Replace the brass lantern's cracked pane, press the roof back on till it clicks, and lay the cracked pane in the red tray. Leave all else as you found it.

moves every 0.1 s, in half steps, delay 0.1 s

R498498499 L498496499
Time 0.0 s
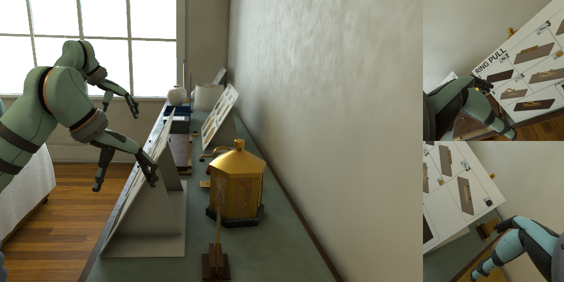C517 R458566389500600500593500537081t513490603i518589604m503590605e391569348 L429556486500600500407500463081t513510603i518411604m503410605e357564467

Le487492531
L499496497e466476581
Le455458611
R498496499 Le455440616
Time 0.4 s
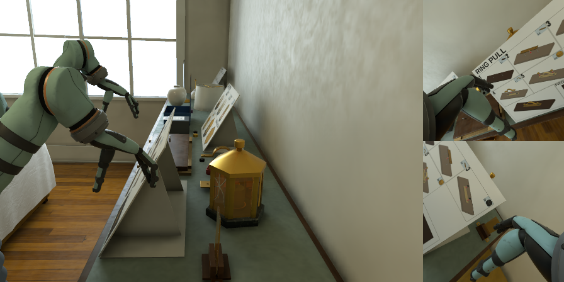C517 R458566389500600499593500537081t513490603i518589604m503590605e391569348 L430556486500600501407500463081t513510603i518411604m503410605e354561475

Le460424609
Le467412599
Le474404587
Le483398575
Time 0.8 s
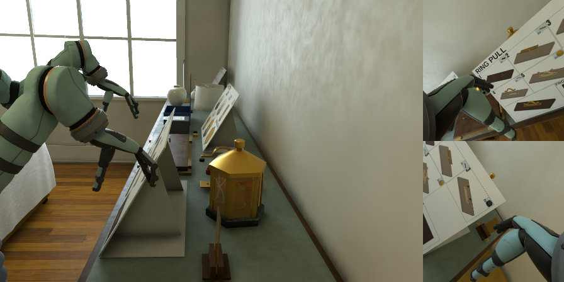C517 R458566389500600499593500537081t513490603i518589604m503590605e391569348 L430556486500600501407500463081t513510603i518411604m503410605e345545499

L499496497e489394563
Le494394550
Le502396536
Le506402527
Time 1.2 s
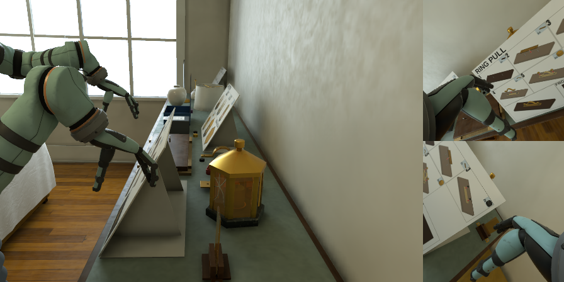C517 R458566389500600499593500537081t513490603i518589604m503590605e391569348 L430557486500600501407500463081t513510603i518411604m503410605e343522513

Le510408517
Le511414511
L498494499e514422504
Le519430497
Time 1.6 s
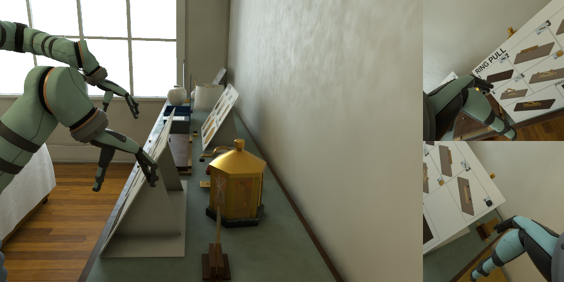C517 R458566389500600499593500537081t513490603i518589604m503590605e391569348 L430557486500600500407500463081t513510603i518411604m503410605e345502517

Le520434493
Le520434493
Le515450491
hold
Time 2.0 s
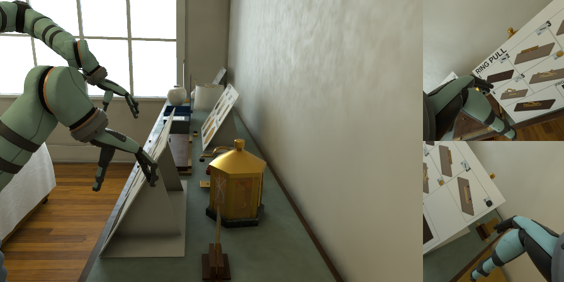C517 R458566389500600499593500537081t513490603i518589604m503590605e391569348 L429556486500600500407500463081t513510603i518411604m503410605e349487516

L498496499
hold
hold
R500482500500498500500t500502501i500498501m500498500e514496502 L505486498500494500500t500498501i500502501m500502500
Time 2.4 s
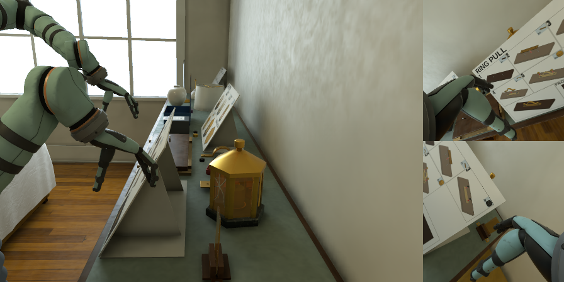C517 R458566389500600499593500537081t513490603i518589604m503590605e391569348 L429556486500600500407500463081t513510603i518411604m503410605e349484516

R502460505500496500500t500507501i500493501m500492500e533490510 L514472502500488500500t500493501i500507501m500508500
R506434511502492501500t500511501i500489501m500488500e551478524 L524454504500480500500t500489501i500511501m500512500
R511412515502488501500t500512500i500488500m500488500e564464543 L534438506502472501500t500488500i500512500m500512500
R514402523500488500500t500512500i500489500m500488500e567452557 L538432508502468501500t500488500i500511500m500512500
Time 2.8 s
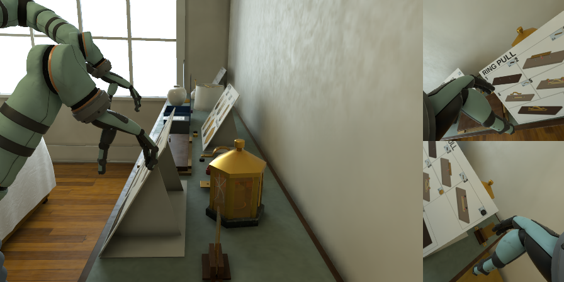C517 R459555391500600500591500541069t513498605i518580606m503580605e397567351 L434549487500600500412500452069t513502605i518420606m503420605e352482515

R517406531500486500500t500512500i500489500m500488500e564444560 L536434507500468500500t500488500i500511500m500512500
R527426549500486500500t500505500i500497500m500498500e574444525 L528448505500476500500t500486500i500512500m500512500
R536452568501486498500t501515499i500491499m500496499e594446479 L516466503501486498500t500487500i500511500m500512500
R544476580501486498500t500504500i500497500m500496500e608438446 L507480499503494499500t500489500i500512500m500512500
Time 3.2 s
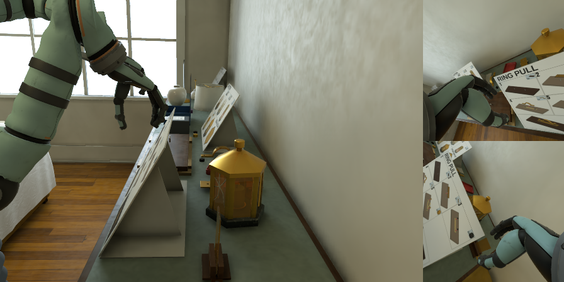C517 R465537401500600500586500551048t513510604i518569605m503570605e412555361 L441537489500600499424499435040t513487605i518435606m503434605e359476511

R551492589502486501500t500508499i500494499e607422443 L502492496502498501500t500490500i500506500m500508500
R554498593502488501500t501517496i500488498m500491499e589410464 Lt500497500i500506500m500505500
R555500591504488500500t500497500i500501500m500499500e558418501 Lt500496500i500504500m500504500
R551498589505486498500e531432530 Lt500497499i500504499m500502499
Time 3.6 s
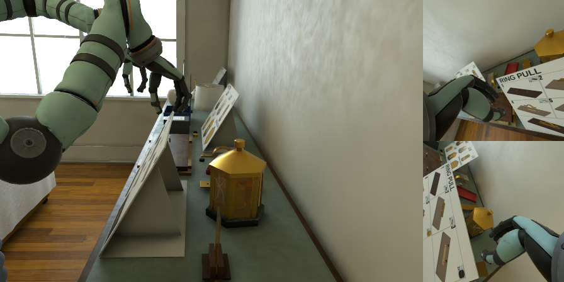C517 R475536419499600498581502558030t513520603i518561604m503565605e434538353 L442536489500600500425500434022t513477605i518443606m504444605e360475510

R545498584505488498500i500507501e523430538 Lt501487496i500509497m500505498
R534498562505492498500e516442529 Lt500498500i500502500m500501500
R524498536503494497500e510462517 Lt500493498i500505499m500503500
R513500516503496497500e505482509 Lt499505502i500496501m500498501
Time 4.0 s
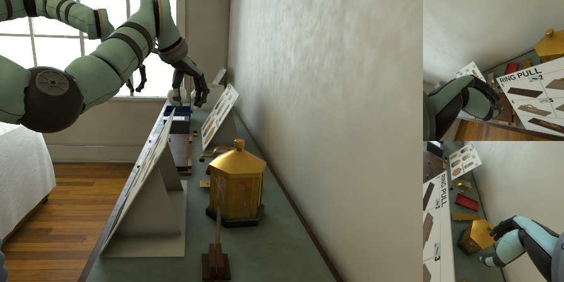C517 R485536438499600499576502565039t513514604i518565605m503565605e440522361 L442536490500600500425500434008t513470603i518450604m504448604e360475510

hold
Li500496501
hold
hold
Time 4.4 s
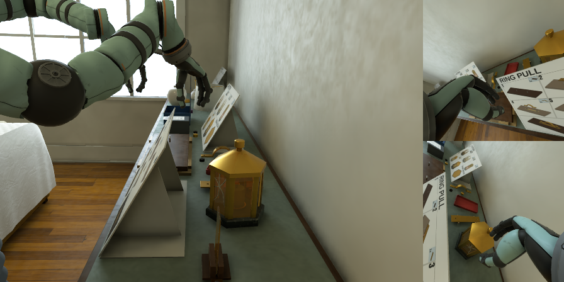C517 R487536440500600500575500566040t513513604i518565605m503565605e441520362 L442536489500600500425500434015t512474604i518447605m504446605e360475510

hold
R497496497 L497496497
R498494495 L498494495
hold
hold
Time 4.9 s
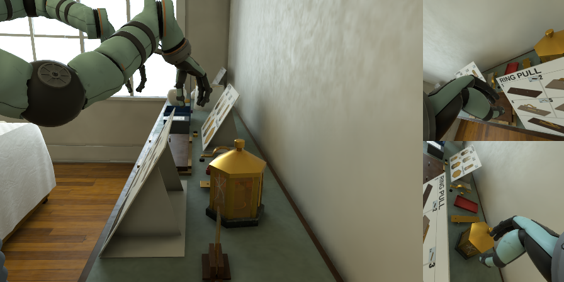C517 R486536440500600500575500566040t513513604i518565605m503565605e441520362 L441536489500600500425500434016t512474605i518447605m504446605e360475510

R497498497
hold
Re510484491
R496494498e524456473
Re532434466
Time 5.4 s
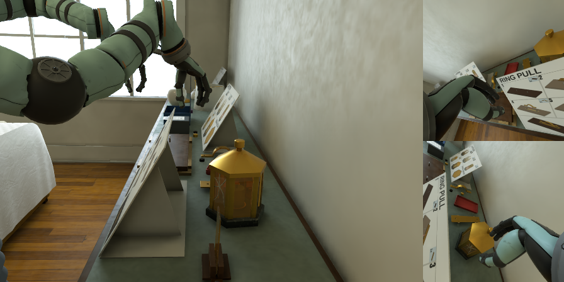C517 R486536440500600500575500566040t513513604i518565605m503565605e441519361 L441536489500600500425500434016t512474605i518447605m504446605e360475510

R500496496e529424469
Re522420474 L497496497
Re515416485
Re508418492
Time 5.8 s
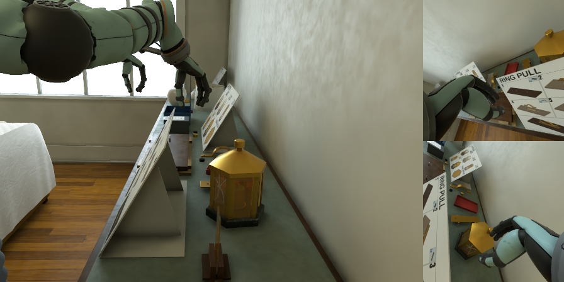C517 R486536440500600500575500566040t513513604i518565605m503565605e448503354 L441536489500600500425500434016t512474605i518447605m504446605e360475510

Re500420500
Re493424506
Re487422516
R497496497e482426523 Le503500499
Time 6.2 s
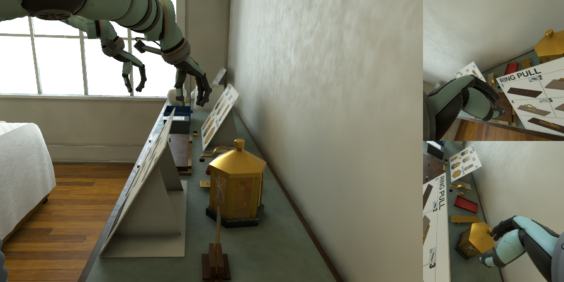C517 R486536440500600500575500566040t513513604i518565605m503565605e448485353 L441536489500600500425500434016t512474605i518447605m504446605e360475510

Re475432528
Re472440536
Re468448539
Re467456542
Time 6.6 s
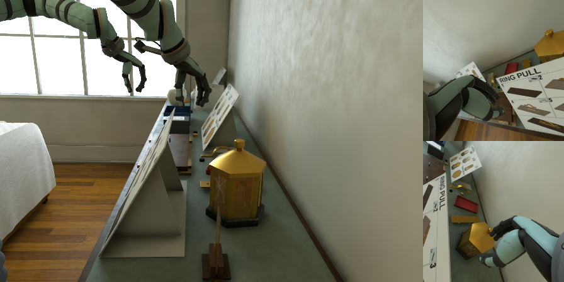C517 R486536440500600500575500566040t513513604i518565605m503565605e443469358 L441536489500600500425500434016t512474605i518447605m504446605e360474510

Re468468541
Re478482532
hold
hold
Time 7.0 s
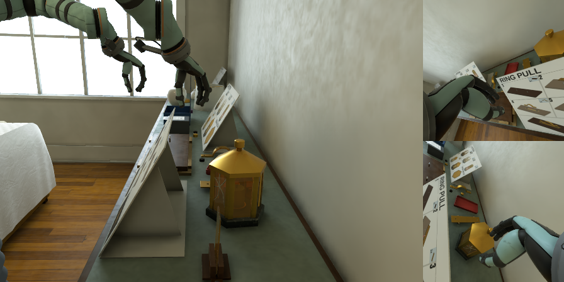C517 R486536440500600500575500566040t513513604i518565605m503565605e436460366 L441536489500600500425500434016t512474605i518447605m504446605e360474510

hold
hold
B501501499
B504506494
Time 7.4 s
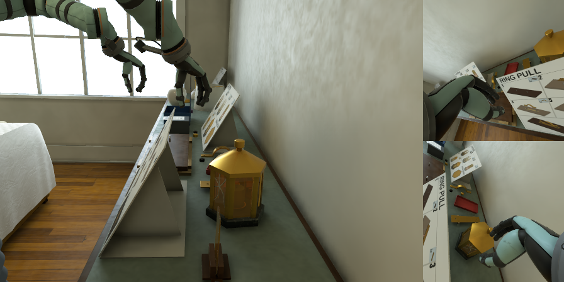C517 R486536440500600500575500566040t513513604i518565605m503565605e435460366 L441536489500600500425500434016t512474605i518447605m504446605e360474510

B511516485
B518527476
B524535468
B530542461
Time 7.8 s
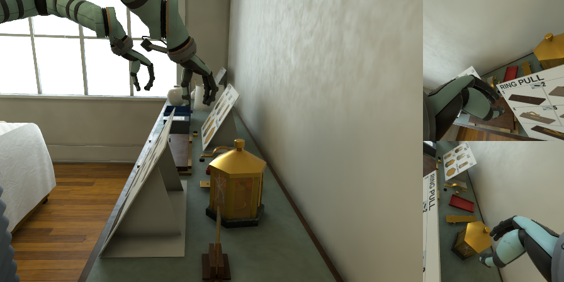C517 R490535439500600501578499563040t513513604i518565605m503565605e437460370 L447535491500600501422501437016t512474605i518447605m504446605e368474517

B534547457
B536549454
B536549454
B534547456
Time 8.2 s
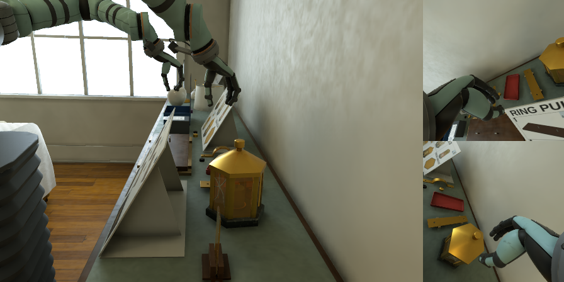C517 R504536446500600500585500552040t513513604i518565605m503565605e441460382 L468536503500600500415500448016t512474605i518447605m504446605e392474537

B530543460
B526537466
B520528474
B513518483
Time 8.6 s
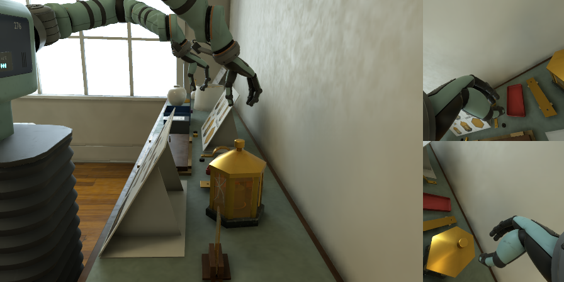C517 R518536449500600500592500540040t513513604i518565605m503565605e446459392 L490536510500600500408500460016t512474605i518447605m504446605e416474552

B505508492
hold
hold
hold
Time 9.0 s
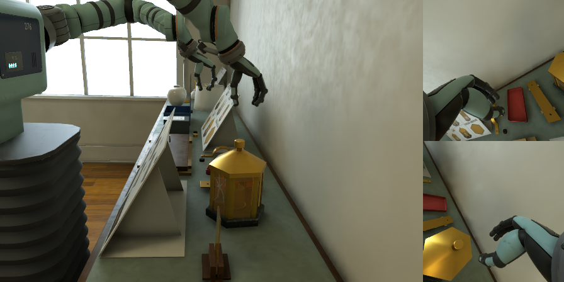C517 R520536448500600500593500538040t513513604i518565605m503565605e447459395 L493536510500600500407500462016t512474605i518447605m504446605e423474556

hold
hold
hold
hold
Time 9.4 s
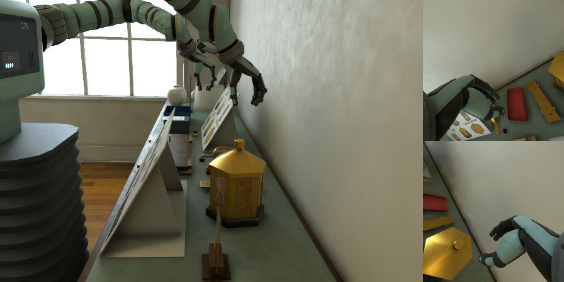C517 R520536448500600500593500538040t513513604i518565605m503565605e447460395 L493536510500600500408500462016t512474605i518447605m504446605e423474556

hold
hold
hold
R498496500e502510498 Le502506500
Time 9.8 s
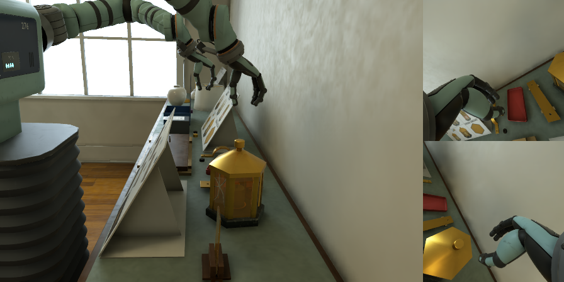C517 R519536448500600500593500538040t513513604i518565605m503565605e447460395 L493536509500600500408500462016t512474605i518447605m504446605e423474556

Re502512496 L500496500
Re502512494 Le500514500
Re500512494 Le500514502
R496494496e500516494 Le500518502
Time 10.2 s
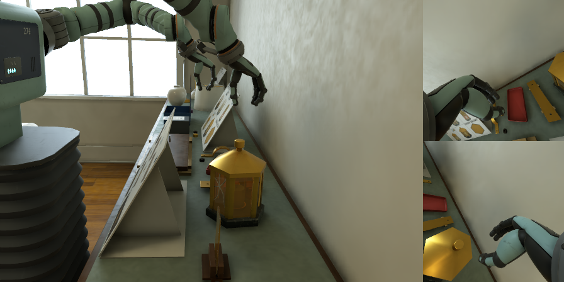C517 R520536448500600500593500538040t513513604i518565605m503565605e447461394 L493536510500600500408500462016t512474605i518447605m504446605e423476556

Re501518492 Le500520502
Re501520490 Le500522502
Re501520490 Le502524502
Re501522490 L498494498e502526502
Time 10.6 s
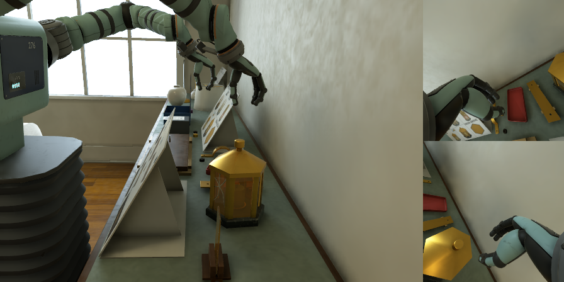C517 R519536448500600500593500538040t513513604i518565605m503565605e447464393 L493536510500600500408500462016t512474605i518447605m504446605e422480557

Re501522490 Le502526502
Re503524490 Le502528502
R496494498e503524490 Le504526500
Re503524492 L496496498e504528500
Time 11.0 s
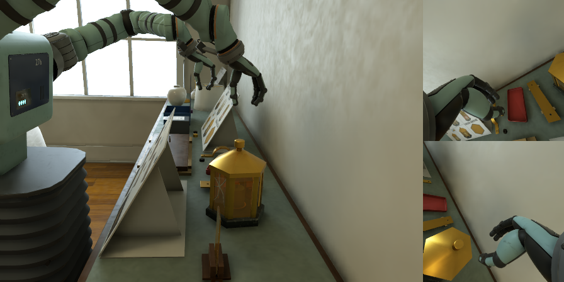C517 R519536448500600500593500538040t513513604i518565605m503565605e447468391 L493535510500600500408500462016t512474605i518447605m504446605e422486558

Re503526492 Le504530500
Re505528492 Le506532500
Re505528492 Le508532499
R496498498e504526494 L498496498e508526499
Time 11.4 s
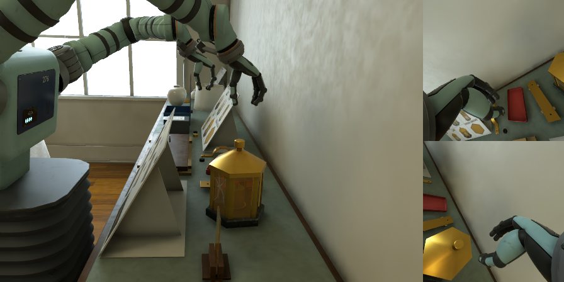C517 R519536448500600500593500538040t513513604i518566605m503565605e446472388 L493535510500600500408500462016t512474605i518447605m504446605e422492558

Re504524496 L498498498e508522499
Re506520498 Le508518499
R498498498
Re506512502 L498500498e506508498
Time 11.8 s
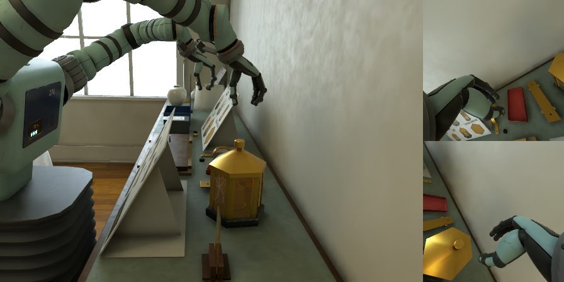C517 R519536448500600500593500538040t513513604i518566605m503565605e446476387 L493536510500600500408500462016t512474605i518447605m504446605e423497558

hold
L498500498
L498496496
hold
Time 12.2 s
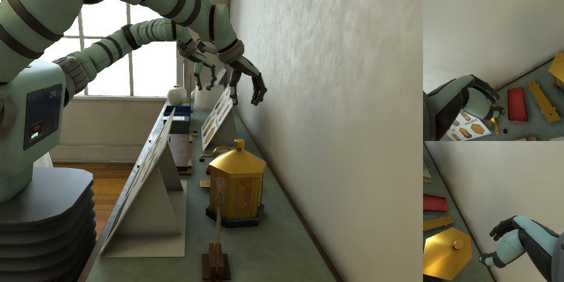C517 R519536448500600500593500538040t513513604i518566605m503565605e446477387 L493536510500600500408500462016t512474605i518447605m504446605e423498558

hold
R498510502
R497524508500502500500e514516507
R495542516500506500500e519522515
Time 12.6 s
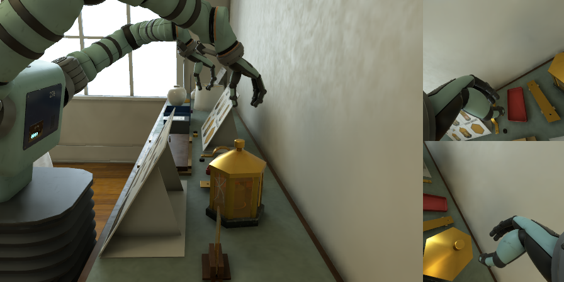C517 R519537449500600500593500538040t513513604i518566605m503565605e447477387 L493536509500600500408500462016t512474605i518447605m504446605e423498558

R494556524500508500500
R494562528500508500500
R494560526500508500500
R495544520
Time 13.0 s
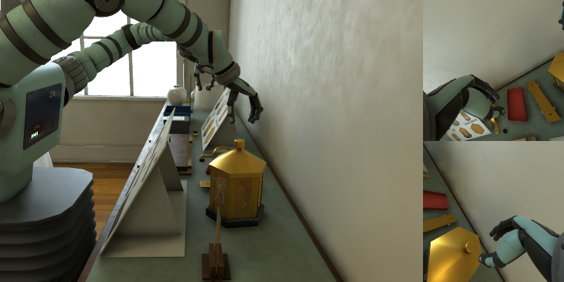C517 R519549454500600500594500533040t513513604i518566605m503565605e449481393 L493536509500600500408500462016t512474605i518447605m504446605e423498558

R495526512500502498500
R498512504
hold
hold
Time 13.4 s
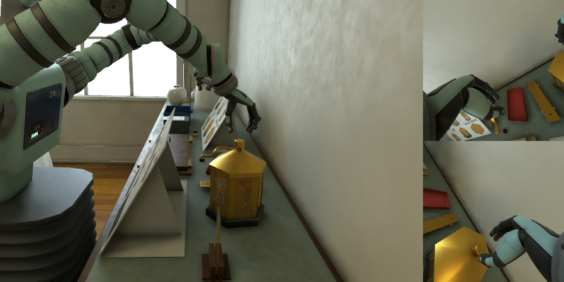C517 R518556457500600500595500531040t513513604i518566605m503565605e450484398 L493536509500600500408500462016t512474605i518447605m504446605e423498558

hold
R498506496t500505500i500495500m500495500
R496516496t500507500i500496500m500498500
R496526498t500502500i500499500e518524497
R498536498t500503500i500498500m500499500e523532494
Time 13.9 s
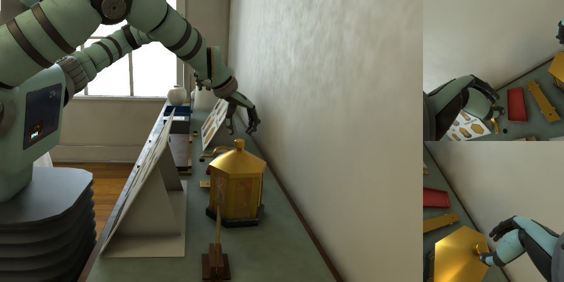C517 R518558457500600500595500531033t513517604i518562605m503562605e451484398 L493536509500600500408500462016t512474605i518447605m504446605e423498558

R498536496t501511498i500492499m500495499e518528497
R498532498t500503500i500495500m500495500e516524503
R498522498t499498500i500496500m500495500e512520501
R498514498500502500500i500502501m500496501
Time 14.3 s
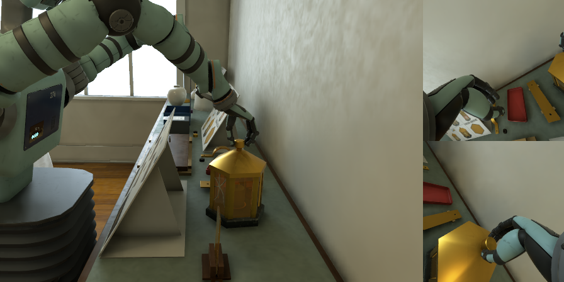C517 R519566457500600500595500531025t513521604i518557605m503559605e454489398 L493536509500600500408500462016t512474605i518447605m504446605e423498558

R498508498m500495500
Rm500495500
Rm500495500
Rm500495500 L496496498
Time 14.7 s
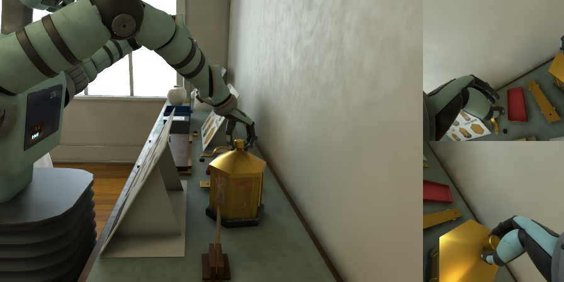C517 R519568457500600500595500530026t512518604i518559606m503554605e455490398 L493536510500600500408500462016t512474605i518447605m504446605e423498558

Rm500495500
Rt500502500i500496499m500499499
Rt501512498i500490498m500496498
Rt502522494i499484495m500494497
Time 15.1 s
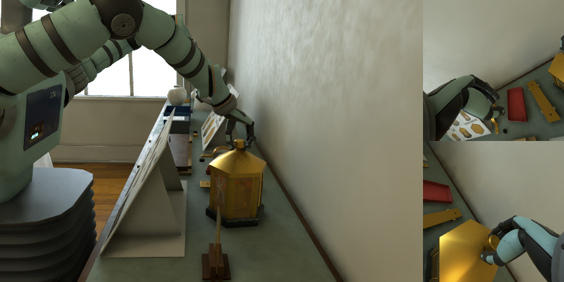C517 R519568457500600500595500530023t512518604i518558606m503549605e455490398 L493536510500600500408500462016t512474605i518447605m504446605e423498558

Rt502521493i499486495m500493497
Rt502519494i499488496
Rt502519494i500487496m501493497
Rt502522493i500486496
Rt502522492i499486495m501492496
